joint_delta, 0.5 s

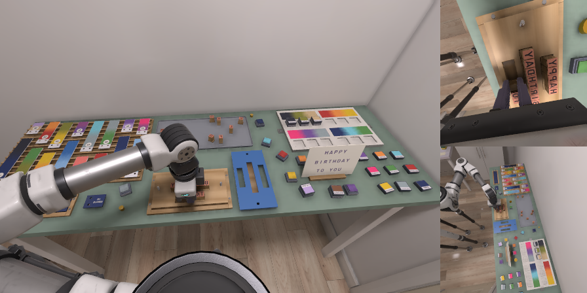R joints -70 95 92 140 89 84 28, 552 2 34, 1 0 -100, 99 -14 1, 16. Torso joints 580. Base. Head -13 48. Camera 247 -17 570, 65 -15 -74, -22 -98 0

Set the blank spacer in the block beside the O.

R502500502501502499498515 B500500500
